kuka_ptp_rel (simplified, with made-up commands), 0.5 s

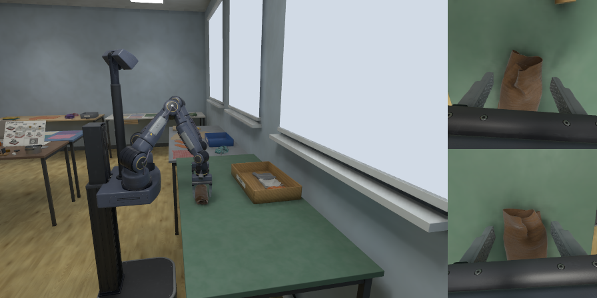R joints -47 60 -57 115 -130 -36 57, 412 -166 51, 0 0 -100, -100 7 0, 80. L joints -23 50 -7 106 -25 33 -54, 430 72 51, 0 0 -100, 100 -7 0, 82. Torso joints 595. Base. Camera 260 -1587 688, 19 95 -25, 98 -19 0

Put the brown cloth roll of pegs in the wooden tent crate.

R: PTP_REL {A1 4.42, A2 2.08, A3 5.00, A4 -0.74, A5 2.20, A6 4.52, A7 -1.87}
L: PTP_REL {A1 -0.15, A2 4.23, A3 -1.81, A4 -0.22, A5 -0.25, A6 -4.62, A7 0.39}
L: GRIP(84.7)
